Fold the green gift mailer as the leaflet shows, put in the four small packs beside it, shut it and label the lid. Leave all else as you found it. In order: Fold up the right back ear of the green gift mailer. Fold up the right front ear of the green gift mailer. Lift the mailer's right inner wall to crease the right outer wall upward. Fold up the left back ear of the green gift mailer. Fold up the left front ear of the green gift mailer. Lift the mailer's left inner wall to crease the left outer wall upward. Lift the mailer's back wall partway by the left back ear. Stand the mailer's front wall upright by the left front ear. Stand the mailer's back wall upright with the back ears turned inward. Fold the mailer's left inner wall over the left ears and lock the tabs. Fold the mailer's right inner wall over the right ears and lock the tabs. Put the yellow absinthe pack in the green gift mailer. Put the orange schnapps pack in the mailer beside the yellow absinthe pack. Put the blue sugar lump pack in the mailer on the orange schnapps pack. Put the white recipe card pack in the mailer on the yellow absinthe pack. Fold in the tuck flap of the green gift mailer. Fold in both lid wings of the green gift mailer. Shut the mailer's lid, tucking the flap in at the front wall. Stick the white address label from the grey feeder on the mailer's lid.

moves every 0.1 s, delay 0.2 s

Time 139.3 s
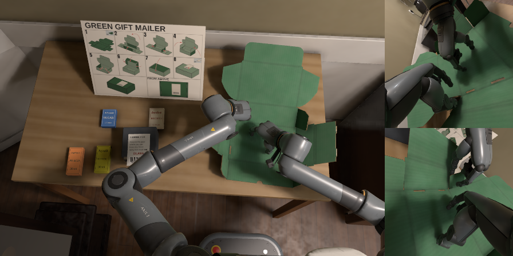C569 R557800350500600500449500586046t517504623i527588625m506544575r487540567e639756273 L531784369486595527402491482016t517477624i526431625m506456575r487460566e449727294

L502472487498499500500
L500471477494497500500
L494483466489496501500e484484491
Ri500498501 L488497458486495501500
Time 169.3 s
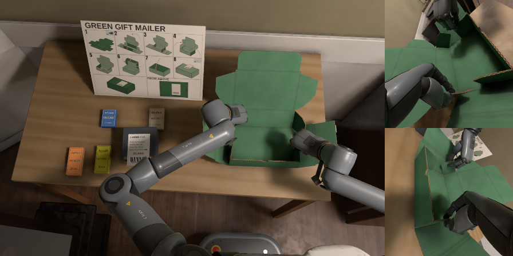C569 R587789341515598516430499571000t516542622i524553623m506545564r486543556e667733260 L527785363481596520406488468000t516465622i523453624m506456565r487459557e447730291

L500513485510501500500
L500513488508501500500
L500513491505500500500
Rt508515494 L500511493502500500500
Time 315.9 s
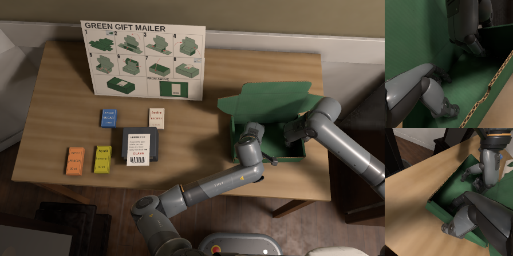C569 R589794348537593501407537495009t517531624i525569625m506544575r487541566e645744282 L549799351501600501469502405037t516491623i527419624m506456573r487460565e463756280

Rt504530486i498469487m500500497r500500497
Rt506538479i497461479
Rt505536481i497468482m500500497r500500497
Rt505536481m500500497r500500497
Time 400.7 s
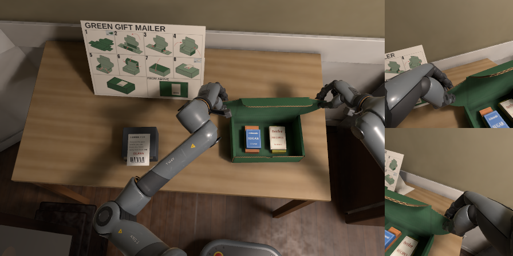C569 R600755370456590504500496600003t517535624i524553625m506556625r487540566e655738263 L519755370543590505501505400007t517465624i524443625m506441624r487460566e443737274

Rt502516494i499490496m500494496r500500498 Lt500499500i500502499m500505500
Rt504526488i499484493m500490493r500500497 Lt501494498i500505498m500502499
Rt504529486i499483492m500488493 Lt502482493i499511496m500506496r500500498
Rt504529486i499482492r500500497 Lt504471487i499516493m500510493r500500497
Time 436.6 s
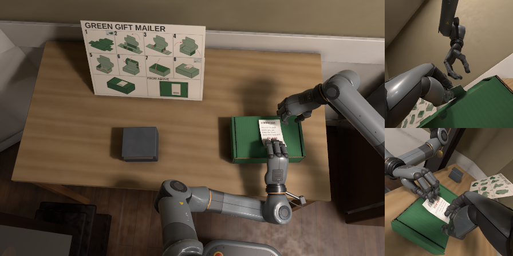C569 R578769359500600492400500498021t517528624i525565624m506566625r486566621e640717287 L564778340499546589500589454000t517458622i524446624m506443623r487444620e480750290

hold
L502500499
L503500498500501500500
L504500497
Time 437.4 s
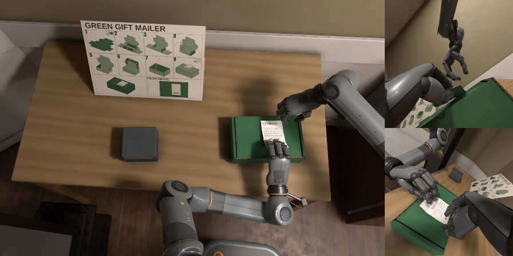C569 R578769359500600492400500498021t517528624i525565624m506566625r486566621e640717287 L566778339500546589500589454000t517458622i524446624m506443623r487444620e481750290

hold
R481509498e492501504
R464518497
R466525497
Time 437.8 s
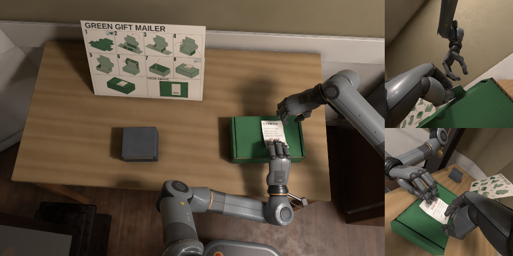C569 R577769360500600492400500499021t517528624i525565624m506566625r486566621e640717287 L566778339500546589500589454000t517458622i524446624m506443623r487444620e481750290

R480528498
R493523499
R499515499
R501511499 Lt500495499m500500501
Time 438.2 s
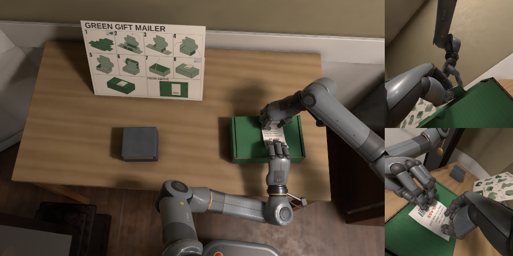C569 R565780358500600492400500498020t517528624i525565624m506565624r486566621e633721290 L566778339500546589500589454000t517458622i524445624m506444622r487444620e481750290

Rm500502501
hold
Rt499500500 Lt500494497i500506498
Rm500503502 Lt500495498i500504499
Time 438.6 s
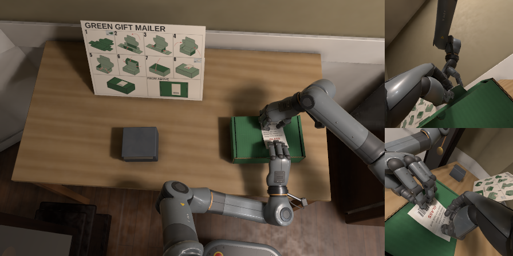C569 R565780358500600493400500498020t517528623i525565624m506564623r486566621e632722290 L566777338500546589500589454000t516459623i524445624m506444623r487444620e481750290

Lt500498500i500502500
Lt500501500i500499500m500499500r500499500
Rt500503500i500499500m500502501 Lt500501500i500498500m500498500r500498500
Rt500507499i500497500m500500501 Lt500502500m500497500r500497500
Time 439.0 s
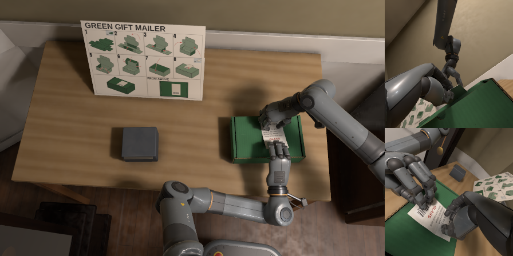C569 R565780358500600494400500498020t517528623i525565624m506564623r486566621e632722290 L566777338500546589500589454000t516459623i524445625m506444623r487444620e481750290

Rt501511497i500495498m500499500 Lt500502500i500497500m500497500r500497500
Rt500510498i500496499 Lt501508500i501494500m500494500r499494500
Rt500507499i500499500 Lt501513500i501491500m500491501r499492500
Rt500500501 Lt501514500i501492500m500493501
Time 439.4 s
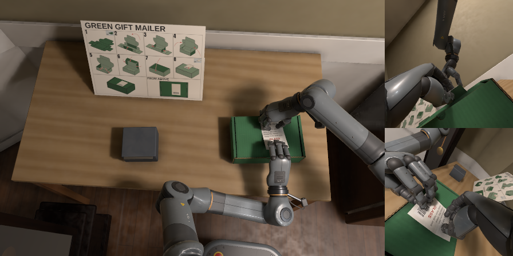C569 R565781358500600494400500498013t517533622i525561623m506563623r486565621e632722289 L566777338500546589500589454004t516462623i524442625m506441623r486441620e481750290

Rt500497501i500502501m500502502 Lt500512499m500497501r500496501
Rt499495501
Ri500503501 Lt500508500
Rt499494502
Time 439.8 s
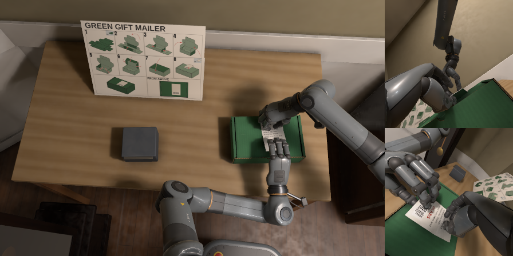C569 R565781358499600494400499498008t518537622i525561624m506562622r486564621e632722289 L566777339500546589500589454022t517473623i525434625m506433624r486433621e481750290

Ri500504501m500503502 L501502500t500508501
Rt499494502 L501501501m500499500
L500500501t500507502
Rt499493501 L500499502
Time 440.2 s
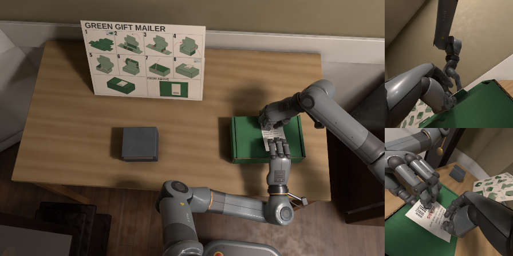C569 R565781358499600494400499498009t518536622i525561624m506562622r486564621e632722289 L566777339500546589500589454024t517474622i525434625m506434624r486433621e481750290

L501499502
L501499503t499502501
L500498503t500499500
L500498504t500498500
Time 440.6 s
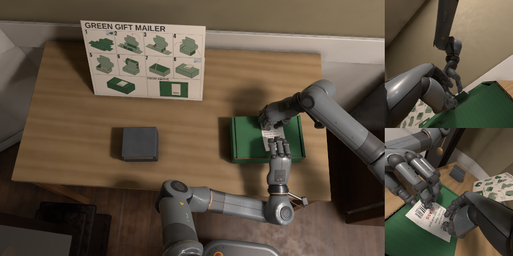C569 R565781358499600494400499498011t517535622i525562624m506562623r486564621e632722289 L566776339500546589500589454029t517479624i525434625m506433624r486433621e481749291

Rr500501500 Lt500496500
L500501501t500496500
L500501493t500496500
L500500484e498508492
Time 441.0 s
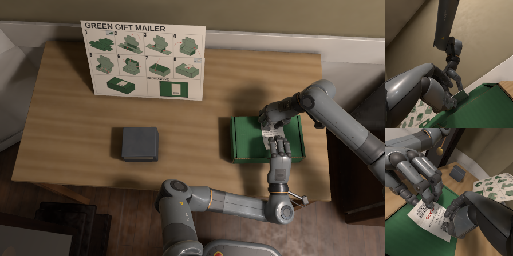C569 R565781358499600494400499498012t517534622i525562624m506562623r486565621e632722289 L566775340500546589500589454027t517477624i525434625m506433624r486433621e481749291

L501495471t499495499e495516483
L498489461499501499500e490521475
L480488470494500500500t500498499e472516471
L461487483490499500500e456502476
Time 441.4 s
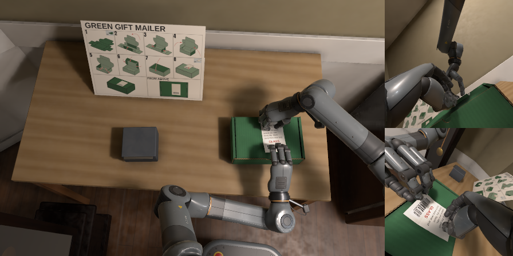C569 R565781358499600493400499498012t518534622i525563624m506562623r486565621e632722289 L566774331500546589500589454024t516474624i525433625m506433624r486433621e480753287

L451487491488499500500t500501500e449487483
L448489494487499500500e448478486
L448490496486499500500e448472484
L451490497487498500500e452468483
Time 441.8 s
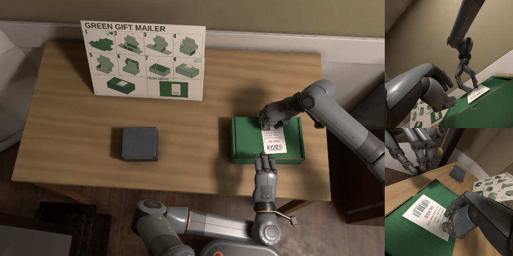C569 R565781358499600493400499498012t518533622i525562624m506562623r486565621e632722289 L549768322500559581500581441023t516473623i525433625m506433624r486433621e463754277

L470494498492499500500
L490499500
hold
hold
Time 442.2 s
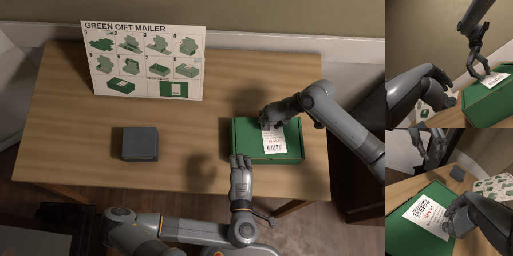C569 R565781358499600493400499499012t518533622i525562624m506562622r486565621e632722289 L533765320500571571501571429023t516473624i525433625m506433624r486433621e444742271

hold
hold
L501501503
L501502504
hold
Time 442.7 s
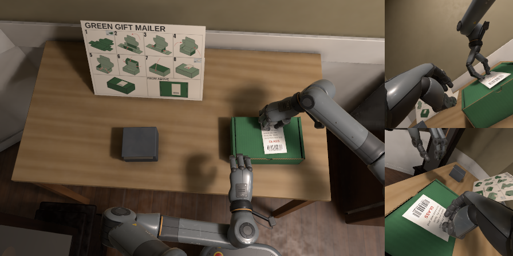C569 R565781358499600493400499498012t518533622i525562624m506562623r486565621e632722289 L533765320499570571501571430023t516473624i525433625m506433624r486433621e444742271

hold
hold
R503503500i500503500m500503502
R503496500t499495502m500504502r500501500
R502491500t499495501i500503500r500502500 L500500501
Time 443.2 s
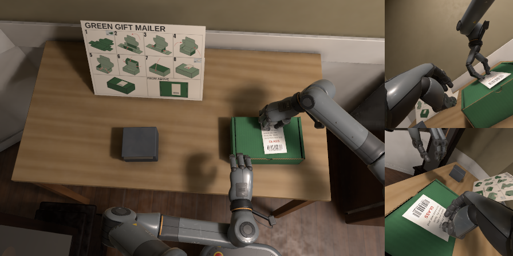C569 R565781358499600493400499498013t518533622i525563624m506562623r486565621e632722289 L533766321499570571501571430023t516473624i525433625m506433624r486433621e444742271

R501488497m500503501
R500490485500502500500t500498500e517494494
R500496474m500501500
R500505476
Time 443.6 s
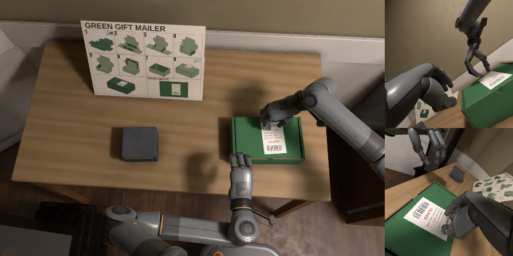C569 R565777358500600493400500499022t517527623i525566624m506567625r486567621e633721289 L533766321499571571501571429023t516473624i525433625m506433624r486433621e444742271

R500511486
R500515494499501500500
R499515498
R499509500500500500500
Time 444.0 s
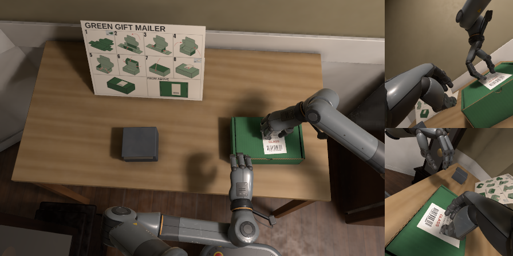C569 R565780349500600493400500501023t517527623i525566624m506567625r486567621e641721285 L533766321499570571501571430023t516473624i525433625m506433624r486433621e444742271

hold
hold
Rm500502501
Rm500503502
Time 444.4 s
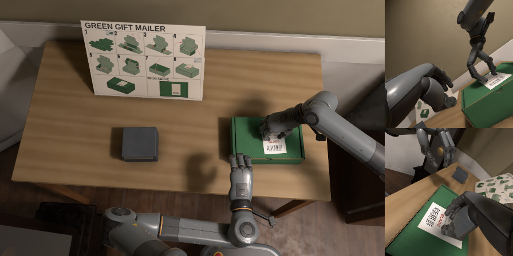C569 R565781349500600493400500501023t517526623i525566624m506565623r486567621e641722285 L533766320499570571501571430023t516473624i525433625m506433624r486433621e444742271

hold
R501507500t500499500i500502500m500505502r500502500
R501501500t500498500m500506502
R501494500m500506503
R500489500m500506502
R500488498m500501500
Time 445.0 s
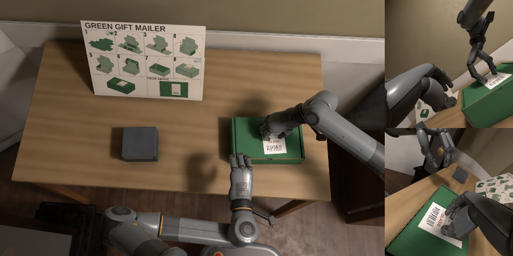C569 R565780349500600493400500501026t517525623i525568624m506568624r485569621e641722285 L533766321499571571501571429023t516473624i525433625m506433624r486433621e444742271

R500492487m500498499
R500497477m500497499
R500504478
R500511485
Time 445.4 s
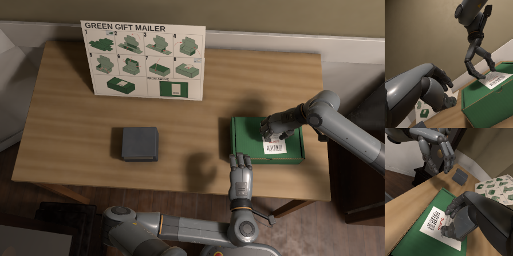C569 R565776346500600492400500501028t517525623i525568624m506570625r485569621e643721284 L533766321499571571501571429023t516473624i525433625m506433624r486433621e444742271

R500515493
R500515498e500502499
R500509500
Rt500501500
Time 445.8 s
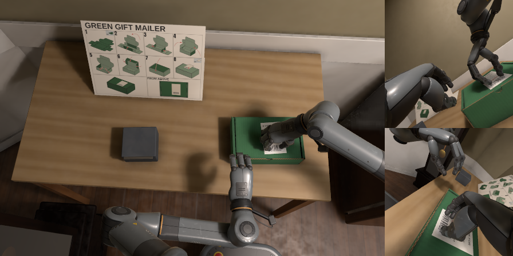C569 R565781340499600493400499501027t517524623i525568624m506568624r485569621e647723280 L533766321499571571501571429023t516473624i525433625m506433624r486433621e444742271

hold
Rt501505500i500498500m500500501
R501507500t501509498i500496499m500499500
Rt501511498i500495499m500498500
R501505500t501508498
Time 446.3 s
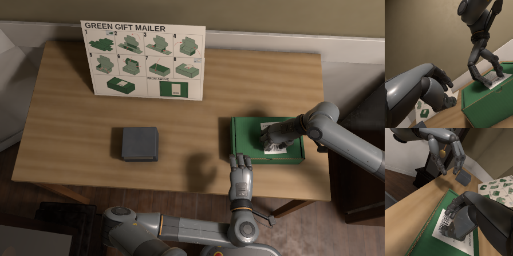C569 R565781340499600493400499501026t517525624i525567624m506568624r485569621e647722280 L533766321499570571501571430023t516473624i525433625m506433624r486433621e444742271

R502496501t500499500i500501500m500501501r500502500
R504484501t499489501i501508501m500506501r500505501
R509471500500502500500t499485502i501512501m500509501r499507500
R517467498501505500500t499487502
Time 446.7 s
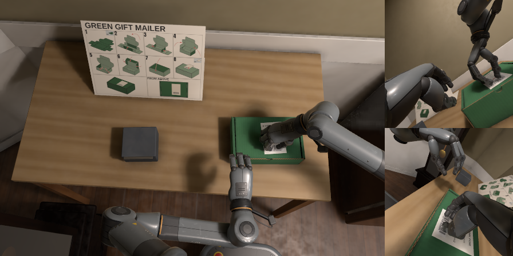C569 R565780340499600493400500501017t518533622i525565623m506567624r485570621e647722280 L533766321499571571501571429023t516473624i525433625m506433624r486433621e444742271

R529475497501509499500
R540485496501512499500t500497500r500501500
R545491496501513500500m500501500
R545492496502513500500e527483470
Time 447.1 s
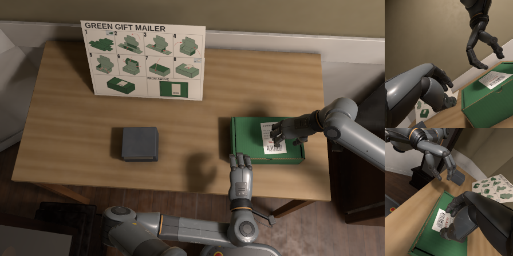C569 R574768340500600494401500511041t516518624i526575624m506575624r485576621e654717276 L533766321499570571501571430023t516473624i525433625m506433624r486433621e444742271

R544491496502513499500e524481470
R544491496501513499500
R544491496501513499500
R542492496501512499500
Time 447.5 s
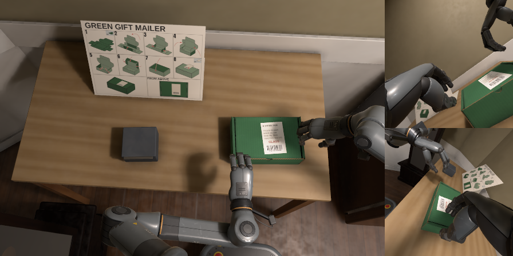C569 R594764338499600497405500530041t517518623i526576624m506576624r485576621e666710263 L533766321499571571501571429023t516473624i525433625m506433624r486433621e444742271

R527495498501507500500
R509499499
hold
R499500501500500499500
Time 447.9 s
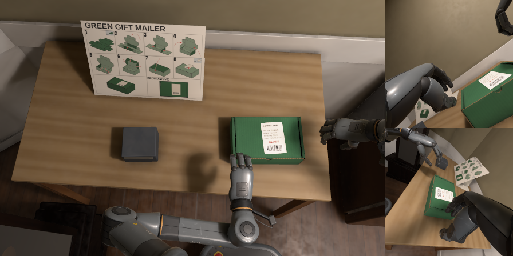C569 R608761336499600499410499543041t517518623i526576624m506576624r485576621e673705251 L533766321499570571501571430023t516473624i525433625m506433624r486433621e444742271

hold
hold
hold
hold
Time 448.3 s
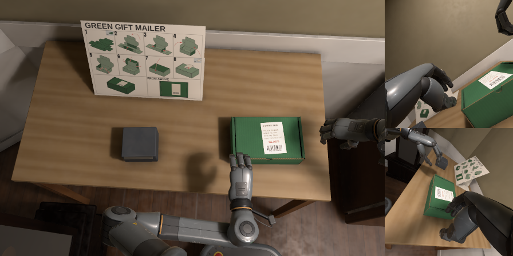C569 R608761337500600499410500543041t517518623i526576624m506576624r485576621e673705251 L533766321499571571501571429023t516473624i525433625m506433624r486433621e444742271

hold
hold
hold
hold
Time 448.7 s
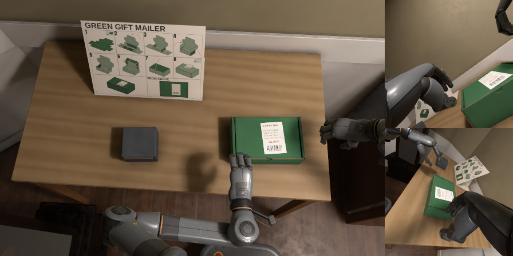C569 R608762337500600499410500543041t517518623i526576624m506576624r485576621e673705251 L533766321499571571501571429023t516473624i525433625m506433624r486433621e444742271

hold
hold
hold
hold
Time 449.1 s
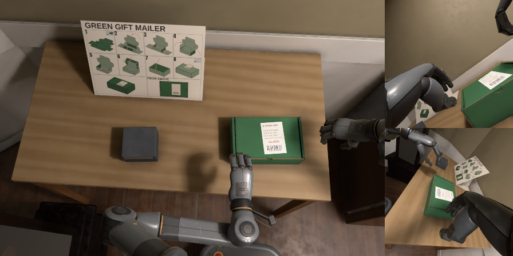C569 R608761337500600499410500543041t517518623i526576624m506576624r485576621e673705251 L533766321499571571501571429023t516473624i525433625m506433624r486433621e444742271

done
